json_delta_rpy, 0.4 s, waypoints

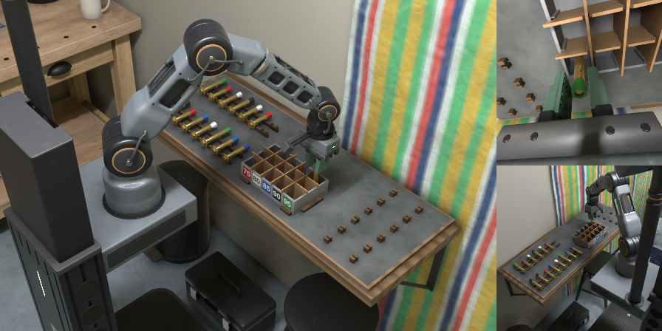R 478 -236 117, 0 0 -100, 2 100 0, 23. Base. Camera -535 -1077 1216, 51 56 -65, 74 -67 1

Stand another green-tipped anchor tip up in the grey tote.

{"arm": {"position": {"x": 12.2, "y": 41.1, "z": 46.0}, "rotation": {"roll": -0.3, "pitch": -0.6, "yaw": 0.0}}, "base": {"forward": 0.1, "left": 0.0, "turn_left": 0.0}}
